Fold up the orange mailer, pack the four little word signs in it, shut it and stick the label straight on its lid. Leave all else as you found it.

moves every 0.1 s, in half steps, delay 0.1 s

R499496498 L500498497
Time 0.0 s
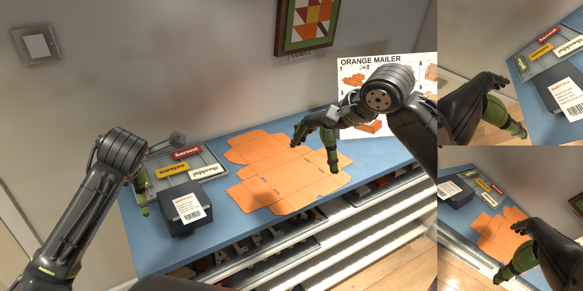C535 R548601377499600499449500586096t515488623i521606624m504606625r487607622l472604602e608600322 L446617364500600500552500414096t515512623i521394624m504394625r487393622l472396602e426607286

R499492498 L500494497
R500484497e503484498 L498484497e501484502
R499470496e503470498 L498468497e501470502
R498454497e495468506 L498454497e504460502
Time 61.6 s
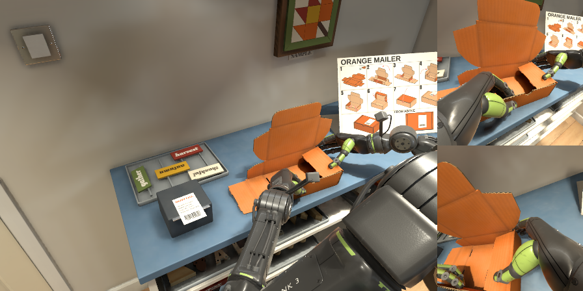C535 R575642427417550476478509597096t516492623i521598626m504606625r488607622l473602604e683632373 L551646396564571531526519405000t516458624i522445626m503447625r488449621l473450609e499616287

Ri499495501 L500496500t500495498i500503499m500501499r500501500
L500494500t500502500i500499500m500499500r500499500l500498500
L500490500t500503500i501497500m500497500r500497500l500496500
Ri500495501 L497482500t500507500i500494500m500493500r500493500l500493500
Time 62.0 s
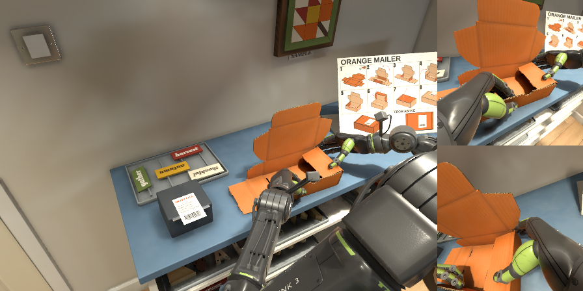C535 R575642427417550476478509597096t516491623i520597626m504606625r488607622l472602604e683632373 L551646396564571531526518405002t516461625i522443626m504445625r488447621l473448609e499616287

L490470497t500520499i500484499m500484500r500483500l500478500
L487460495t499531498i499481499m500480500r500478501l498474501
Ri501495501 L485452493t499521499i499483499l500480500
Rt496502500 L492452499502506503500t499508500i499490500m500490500r500488500l500489499
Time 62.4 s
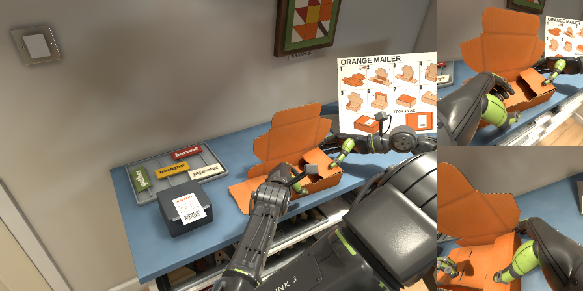C535 R575642427417550476478509597096t516491623i520596626m504606625r488607622l472602603e683632373 L548638395563571531526518405049t515488624i521424625m504425625r488425622l472422610e496612286

L502466513510524515500l501495499
Ri500496501 L512482528516542526500
L514490534518548529500t500499500r499499500
Ri500497501 L516490533519548531500
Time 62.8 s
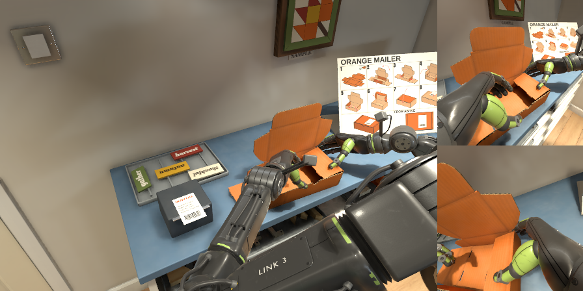C535 R575642427417550476478509597095t516491623i521595627m504606625r488607622l472602603e683632373 L550633399559578523498530404053t515487624i521419625m503420625r488420621l473417609e488604297

Ri500499500 L517488532520548532500
Rt495502500i500499500 L517488532520548532500
R502500499i500500499 L517488532519548531500
L519488531519548531500
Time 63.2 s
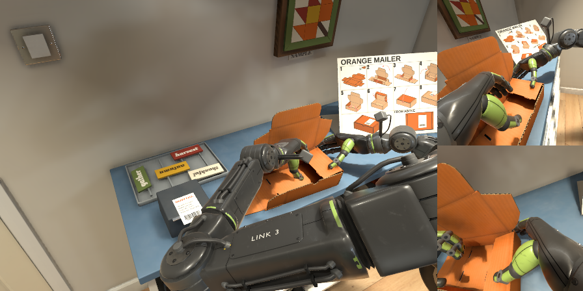C535 R575642427417550476478509597096t516491623i521596626m504606625r488607622l472603603e683632373 L553632406546587515457537417052t515487624i521419625m503420625r487420622l473417609e487601312

L519490531522548531500
Ri500499501 L518490529522548531500
L518490529519548531500
Ri500497501 L522490528520546528500
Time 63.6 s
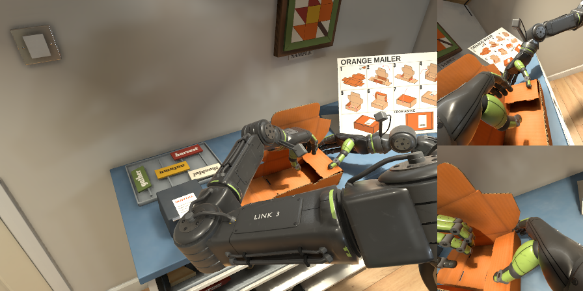C535 R575642427417550476478510597096t516491623i521598626m504606625r488607622l472603603e683632373 L556630413531594515424534445052t515487624i521419625m503420625r487420622l473417609e491601327

Ri500495501 L531494527520538518500
Ri500496501 L544500528520526503500
L560506529517512483500
L564514526514504471500
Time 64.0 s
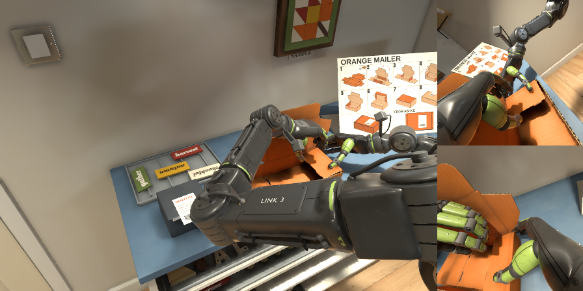C535 R575642427417550476478509597096t516491623i521597626m504606625r488607622l472603603e683632373 L565630420532592522414538467052t515487624i521419625m503420625r487420622l473417609e498604337

Ri500497500 L545528515508500480500
Ri500498500 L519534506
Ri500498501 L508534501501498504500
Ri500499500 L507528500497500510500
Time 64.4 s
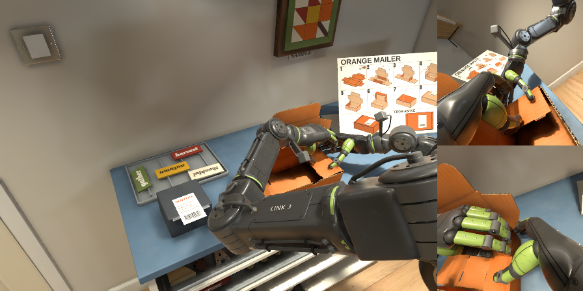C535 R575642427417550476478509597096t515491623i520597626m504606625r488607622l472603603e683632373 L572637422539589524417546468052t515487624i521419625m503420625r487420622l473417609e504610337

L506526501496500515500
L506526501492500520500e499480523
Ri500497501 L510526500490500524500
Rt499501500 L511520502492500523500
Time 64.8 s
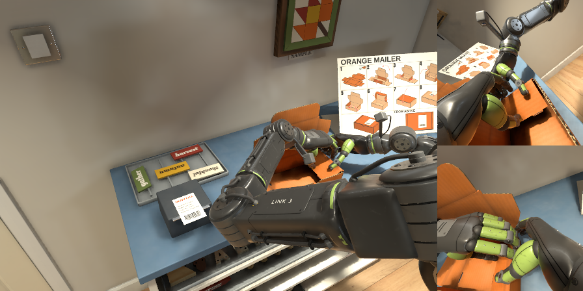C535 R575642427417550476478509597095t513492623i520596626m504606625r488607622l472603603e683632373 L573643422526595519411532466051t515486624i521419625m503420625r487420622l473417609e504607342

Ri501497501
Rt500501500i501499500 L502502499
Rt500501500 L499500498500500500500t501501500
Rt501500500 Lt501501501
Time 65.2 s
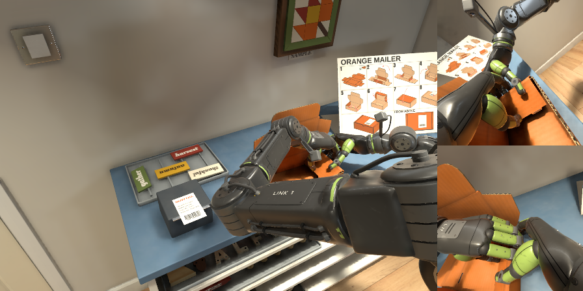C535 R575642427417550476478509597094t513492623i520596626m504606625r488607622l472603603e683632373 L574644423521596517410526465052t515487624i521419625m503420625r487420622l473417609e505606344

Ri501498501
Rt501498501
Rt501496500i501499500
Rt501497500i501501499
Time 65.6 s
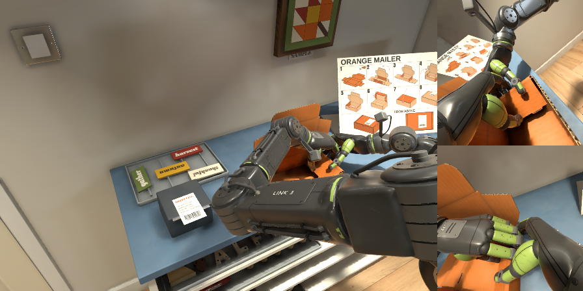C535 R575642427417550476478509597096t514490623i521595627m504606625r488607622l472603603e683632373 L574644423521596517410526465052t516487625i521419625m503420625r487420622l473417609e505606344

Rt501498500i501503499 Lt499500500
L500500497
hold
Lt500497499i500504500m501503500r500504500l500504500
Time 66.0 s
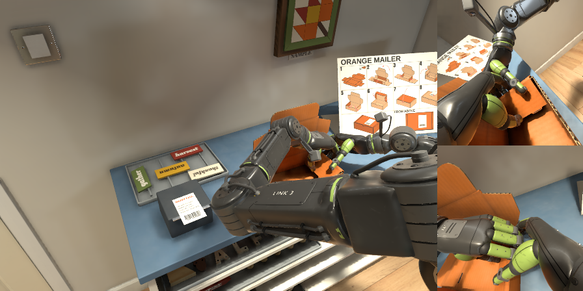C535 R575642427417550476477509597096t515487623i521598626m504606625r488607622l472603603e683632373 L574644423521596517410526465052t515487625i521419625m503420625r487420622l473417609e505606344

R505488497501504502500i500499500 L503502498500498503500t500495499i500505500m501504500r500505500l500506500
R511476495501508502500 L505506497497498507500i500505500m500504500r500505500l500506500
R515476497500508500500i500498500 L508508497499498508500t500496500i500505500m500504500r500505500l500506500
R516480501i500498501 L506510498497496510500t500501500i500505500m500504500r500505500l500506500
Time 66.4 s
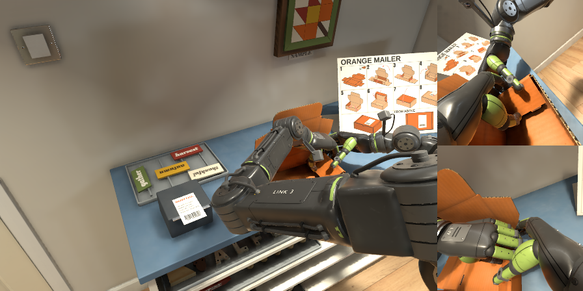C535 R577639427415549480482509598096t515488623i521598626m504606625r488607622l472603603e683632370 L574646422517597516409522464042t516483624i521425625m504425625r487426622l473424609e505605345

R515488504 L503510498497498510500i500504500m500504500r500505500l500500501
R515494504i500497501 L502508499497500510500i500504500m500504500r500505500l500499500
L502506499497500510500i500504500m500504500r500501500l500498500
R503498498 L502506499497502510500i500504500m500504500
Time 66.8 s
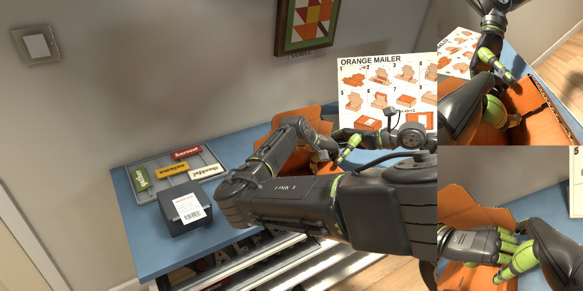C535 R580638428415549480482509598096t515488623i521596627m504606625r488607622l472603603e686631371 L575648422509599514408514463039t516485624i521431625m504430625r487430622l473425609e506604347

L502508499497502510500i500505500m500504500
L502508499496502508500t500488499i500505499m500501499r500502500
L500508497496502508500t501474495i500511497m500504498r501503499l500501500
Ri501500500 L499508498497502510500t503463489i500517494m500508497r501505499l500502500
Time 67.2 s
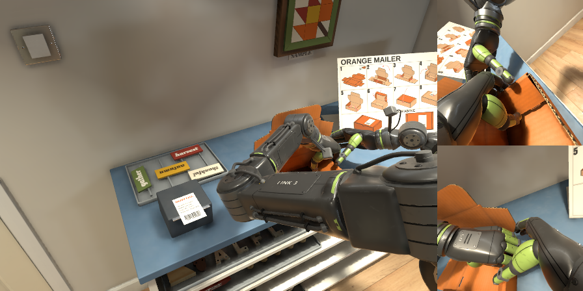C535 R580638428415549480482509598096t515488623i521595627m504606625r488607622l472603603e686631371 L575649422503599510407507464028t516476623i521434625m504432624r487431621l473424609e508603350

R499498498i500505499 L499504498497502507500t503471491i499517494r500504499
Ri500508498 Lt502476492i499521493m500510498l500502500
Ri500509498 Lt502476491i499522492m500511497r500503499l500502500
Lt503474490i499523492m501511497
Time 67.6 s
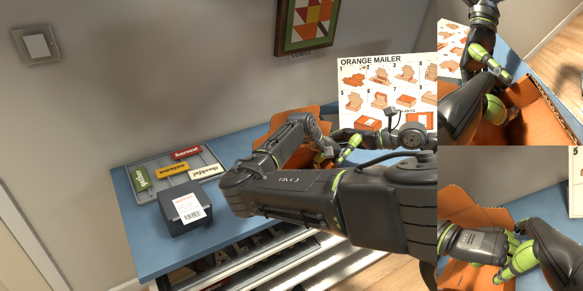C535 R580638428415549480482509598096t515488623i521603625m504606625r488607622l472603603e686631371 L575650422500600509407504465017t516469623i521438625m504437624r487435621l473427609e508602351

L499502498t503473489l500502500
hold
L498502497500500503500
L499500498499500506500t503474489i501521492m500510497r500501500l500502500
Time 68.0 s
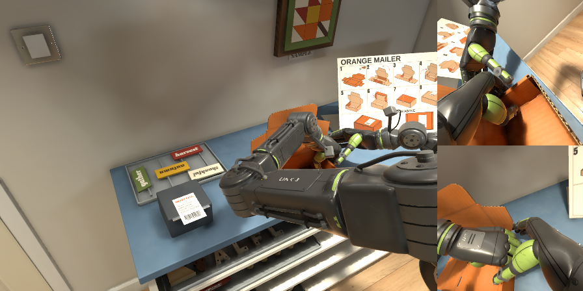C535 R580638428415549480482509598096t515488623i521606624m504606625r488607622l472603603e686631371 L575650422499600509407503465004t516462621i519444623m505443622r488437620l473428609e509602352

L500498497500500503500t503479491
L500498497502500496500
L499500496t502475489m500509497l500502500
hold
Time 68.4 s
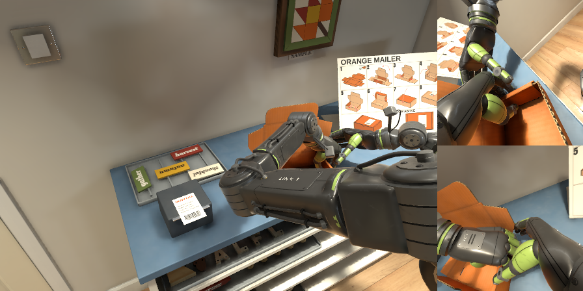C535 R580638428415549480482509598096t515488623i521606624m504606625r488607622l472603603e686631371 L575650422500600510407503464004t517464622i528448623m504443624r488438620l473430609e508602351

hold
Lm500509496r500501500l500502500
hold
Lt504474488i492516492l500502500
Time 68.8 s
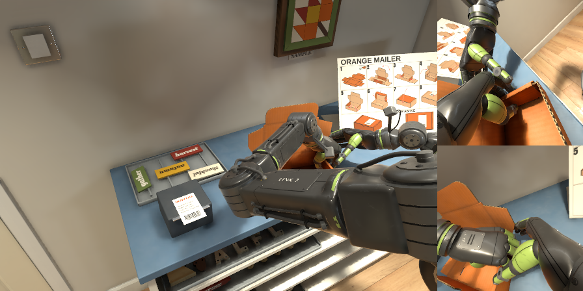C535 R580638428415549480482509598096t515488623i521606624m504606625r488607622l472603603e686631371 L575650422500600510407503464004t516464622i528448623m504443624r488438620l473433609e508602351

R500498497
Lr500501500l500502500
Lt507475489i502516493
hold
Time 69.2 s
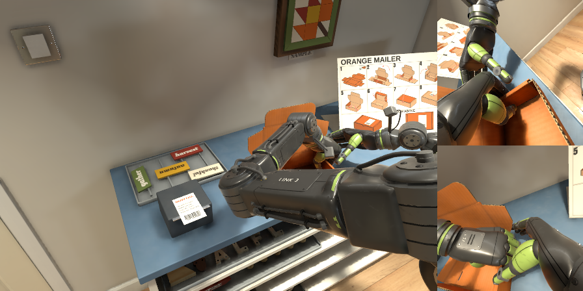C535 R580638428415549480482509598096t515488623i521606624m504606625r488607622l472603603e686631371 L575650422500600510407503465004t514464622i519446624m504444624r488439620l473435609e508602351

Lt508473488i501518492m501511495l500502500
R498498494502502499500 Lt504477491i495515494m501510496r500500501
R491502484502512499500 Lt503483494i497512495m501508496r500499501
R487508482500518500500 Lt504488496i503509497m501506497
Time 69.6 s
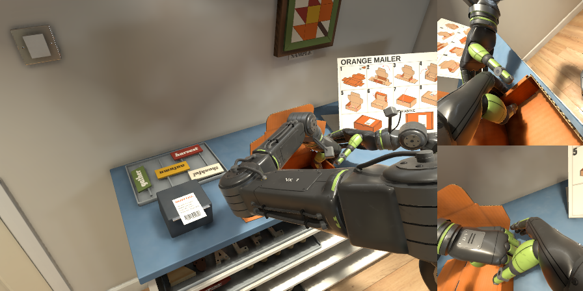C535 R579638427415550483486508599096t515488623i521606624m504606625r488607622l472603603e684633368 L575650422500600510407503465003t516464622i518445625m504446624r488439621l473437609e508602351

R492514489 L499504498t503490497i503508497m500504498l500501500
R498518497 L499506498t501491498
R500522500 L500508497t500493498m500503498
R500518500 L499508496t500493498i499509497
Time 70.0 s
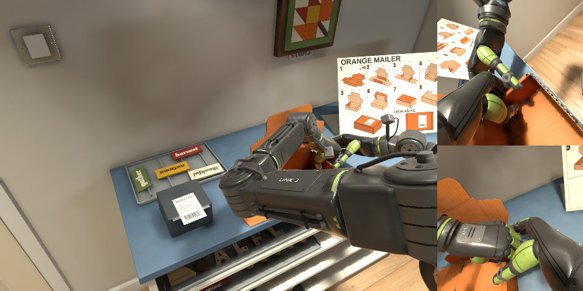C535 R578642426414550487490509599096t517487623i521606624m504606625r488607622l472603603e681635363 L575650423500600510407503464005t517465623i521445625m504446623r488439621l473437609e509602351

R500510497 L499510496t500493498m500502499
Rt496501500 L498510497
Rt494501500 L498510497t500493498i500507497
Rt493501500
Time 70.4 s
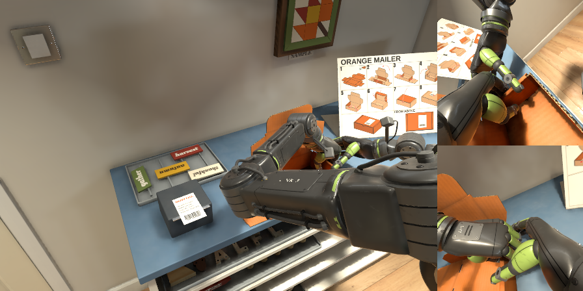C535 R578643425414550487490509599096t520487623i521606624m504606625r488607622l472603603e681635362 L575650423500600510407504464005t517466623i521446625m504446623r488439621l473438609e509602351

Rt492501500 Li500507498
Rt491501500 Lt500494499
Rt490502500
R500504500t491503500i500499500m500498500r499499500l500499501
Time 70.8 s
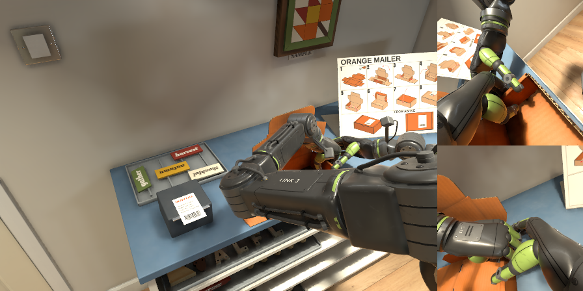C535 R578643425414549487491509599096t519487623i521606624m504606625r488607622l472603603e681635362 L575651423500600510407504464005t517466624i521445625m504446623r488439621l473438609e509602351

R503496500t495512501i500489501m500488500r499488500l500490505 L498504497t500497499i499503499m500501500
R507482503t496512501i500485501m500488500 L498498497t500500499i500499500m500499500
R522470511t497516501i500487500m500488500r500489500l500491504 L498494497t500502500i500498500m500498500r500497500l500497500
R543464519t498514500i500488500m500488500r500488500l500489502 L498490497t500504500i500496500m500496500r500495500l500496500
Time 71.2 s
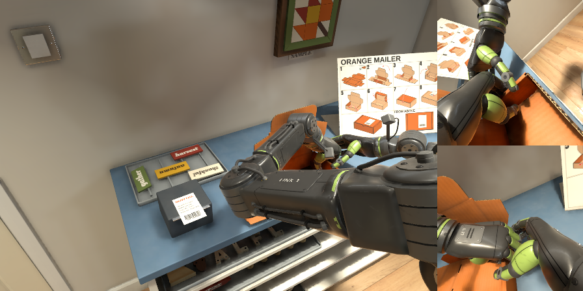C535 R580640427414550487491509599078t515499624i521591625m504594625r487595622l472593608e683634364 L575650422500600509407503465008t517467623i521444626m504445623r488438621l473437609e508602351

R558466520t500513500i500488500m500488500r500488500l500489501 L500476497t499508501i500488500m500490501r500493500l500495500
R567470519t500514500i500487500m500488500r500488500l500488500 L500458497t499508500m500490501r500497501l499494500
R555472505508488497500t500513500i500488500m500488500r500488500l500488500 L498440497t499503500i500491499m500493501l499496500
R529476482518466490500t500511500i500488500m500488500r500488500l500487500 L494424495t499500500i500498500m500497501
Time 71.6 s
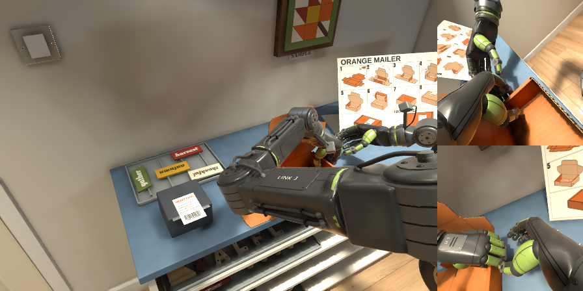C535 R593634430415551486487507599046t515516624i521576625m504578625r487579622l472577609e696626368 L575642422500600509407503464027t516475624i521432625m504434624r488432622l473430609e507599352

R511474468524452486500t500509500i500489500m500488500r500488500l500495500 L469430473497498500500e462464488
R508474463526450484500t500509500i500495500m500495500r500495500l500495500 L436450440494494502500i500502500l500501500
R502474457525454483500t500504500i500497500m500495500r500495500 L415466418491492504500m500499500r500499500
R492476450523460481500t500503500 L413468412491490504500i500501500
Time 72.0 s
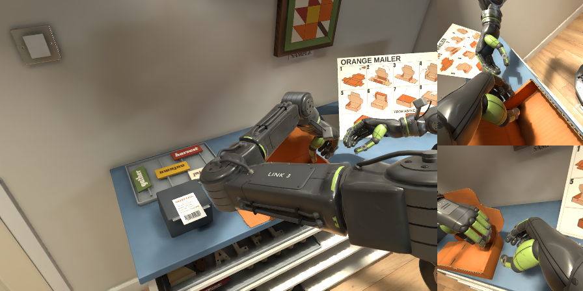C535 R595629422430564469454493589026t515526624i521566625m504567625r487568622l472568609e708610382 L563631412498600506408500461026t515474624i521433625m504433625r488433622l473430609e495593344

R469484439519474479500t501500500m500499500 L416470415491490504500
R442494428514494475500t501506499i500496499m500499499 L419472420490492502500
R424500426517504476500t500501500i500499500m500499500 L420476422490492502500
R411506428531492481500t500504499i500498500m500498500 L415484421491494504500
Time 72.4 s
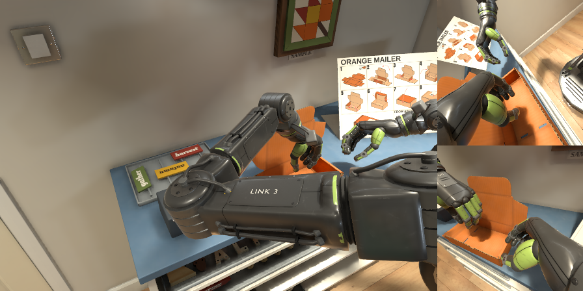C535 R585628408446579472445491583020t516529624i521563625m504565625r487566622l472568609e695619386 L546625394495600500411495455026t515474624i521433625m504433625r488432622l473430609e484587325

R417514438536482485500t499500500i500502500m500500501 L409496420492496506500
R450524464521486492500i500501500 L408510421495498506500e474464394
R480528485t500499501 L408520421495498506500
R491532494 L409524422495500506500
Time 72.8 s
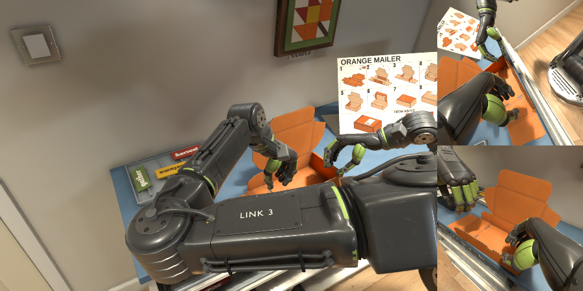C535 R573633400454587481436483575021t515529624i521564625m504565626r487566622l472568609e682626386 L525627377491599495412490453026t515474624i521433625m504433625r488432622l473430609e478580302

R492532496 L422518435496500505500
R490530497 L457508464498500504500
R489530495
R490530497
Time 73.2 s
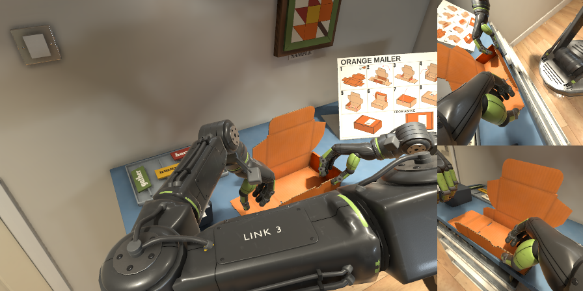C535 R570640399454586481436483575021t515529625i521565625m504565626r487566622l472568609e681628382 L514629368488599494412487453026t515474624i521433625m504433625r488432622l473430609e478576291

R493526497
R497514500
hold
R502498499
